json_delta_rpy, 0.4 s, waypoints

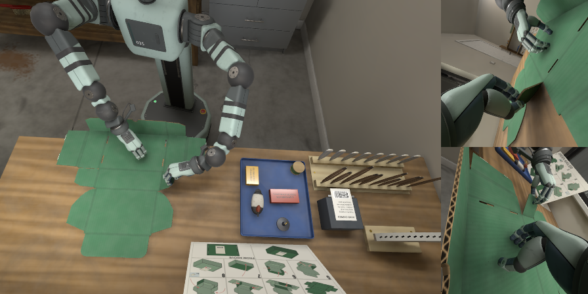R 534 64 834, 0 0 -100, 60 80 0, 40, tips 13 11 104, 18 63 105, 4 64 105, -10 66 102. L 635 229 866, 39 -34 -86, -23 86 -45, 0, tips 13 -32 102, 17 -43 104, 4 -44 103, -10 -41 100. Base. Camera 839 398 1687, -42 -1 -91, -20 98 7

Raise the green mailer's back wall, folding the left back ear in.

{"right": {"position": {"x": -1.8, "y": -2.3, "z": -16.7}, "rotation": {"roll": -0.5, "pitch": 0.6, "yaw": -0.1}, "grip": 0.51, "thumb": {"thumb_x": 0.1, "thumb_y": 4.7, "thumb_z": 0.4}, "index": {"index_x": 0.2, "index_y": 4.4, "index_z": 0.8}, "middle": {"middle_x": -0.9, "middle_y": 3.5, "middle_z": 0.8}, "ring": {"ring_x": 0.3, "ring_y": -0.5, "ring_z": -0.4}}, "left": {"position": {"x": -35.6, "y": -24.7, "z": 23.2}, "rotation": {"roll": 10.6, "pitch": 2.6, "yaw": -6.5}, "thumb": {"thumb_x": 4.8, "thumb_y": -33.1, "thumb_z": -19.3}, "index": {"index_x": -2.0, "index_y": 24.7, "index_z": -14.8}, "middle": {"middle_x": 0.0, "middle_y": 7.5, "middle_z": -2.5}, "ring": {"ring_x": 0.7, "ring_y": 3.4, "ring_z": -1.5}}, "base": {"forward": -0.1, "left": 0.0, "turn_left": 0.0}}
